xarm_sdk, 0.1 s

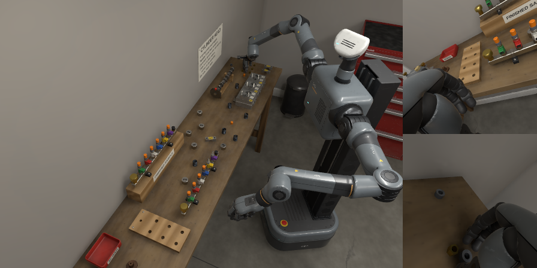R 289 -749 16, 0 0 -100, -10 -99 0, 28, tips 17 24 123, 26 69 125, 6 69 125, -13 40 67. L 560 464 161, 0 0 -100, -100 7 0, 41, tips 17 -18 124, 26 -75 124, 6 -76 125, -13 -40 67. Base. Camera 770 1046 1194, -6 -71 -71, -100 9 0
right.set_servo_cartesian([289.2, -749.4, 16.5, -180.0, -0.1, -5.8])
right.set_gripper_position(249)
right.move_thumb(16.9, 24.4, 123.4)
right.move_index(25.5, 69.2, 124.9)
right.move_middle(5.6, 68.8, 124.6)
right.move_ring(-13.1, 40.2, 66.6)
left.set_servo_cartesian([559.9, 463.7, 161.5, 179.8, -0.1, -93.7])
left.set_gripper_position(365)
left.move_thumb(17.1, -17.8, 124.0)
left.move_index(26.1, -75.1, 124.2)
left.move_middle(5.6, -75.9, 124.7)
left.move_ring(-13.1, -40.3, 66.6)
base.move(0.0, 0.0, 0.0)

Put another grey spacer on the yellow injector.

right.set_servo_cartesian([289.3, -749.5, 16.1, -179.9, -0.1, -5.8])
right.set_gripper_position(184)
right.move_thumb(16.9, 29.3, 123.4)
right.move_index(24.5, 63.2, 124.9)
right.move_middle(5.6, 63.8, 124.6)
right.move_ring(-13.1, 40.2, 65.9)
left.set_servo_cartesian([560.1, 463.7, 161.5, 179.8, 0.0, -93.7])
left.move_thumb(17.0, -17.8, 124.0)
left.move_index(26.0, -75.2, 124.2)
left.move_middle(5.6, -75.7, 124.0)
left.move_ring(-13.3, -40.0, 66.2)
